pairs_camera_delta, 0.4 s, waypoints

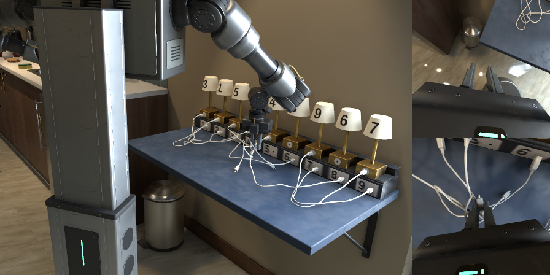R 202 36 1497, 3 89 45, 91 17 -39, 12. L -474 -128 1547, 34 64 69, 77 23 -60, 25. Base. Camera 604, 3 -94 -33

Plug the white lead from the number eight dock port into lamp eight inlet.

R: position x=+0 y=+2 z=+9 rotation rx=+6.8 ry=+10.8 rz=-0.7 grip=-5 | L: position x=+0 y=+0 z=-1 rotation rx=+0.1 ry=+0.0 rz=+0.0 | base forward=+0 left=+0 turn_left=+0.0
